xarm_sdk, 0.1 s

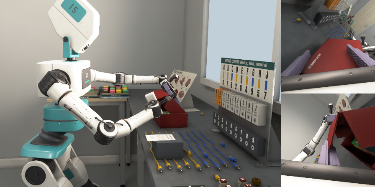R 494 171 160, 1 100 8, 43 7 -90, 2. L 632 246 122, 27 -87 -41, -51 -49 71, 126. Base. Camera 456 -1409 444, -2 99 -16, 100 3 1
right.set_servo_cartesian([494.1, 171.0, 159.5, -84.8, -25.0, -2.6])
right.set_gripper_position(16)
left.set_servo_cartesian([632.0, 245.8, 122.1, 120.0, -35.5, -1.3])
left.set_gripper_position(837)
base.move(0.0, 0.0, 0.0)

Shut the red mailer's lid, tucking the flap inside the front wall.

right.set_servo_cartesian([510.3, 174.1, 138.9, -79.6, -44.2, -6.1])
right.set_gripper_position(0)
left.set_servo_cartesian([630.5, 244.3, 120.4, 119.9, -35.3, -1.7])
left.set_gripper_position(836)
base.move(-0.2, -0.1, 0.0)
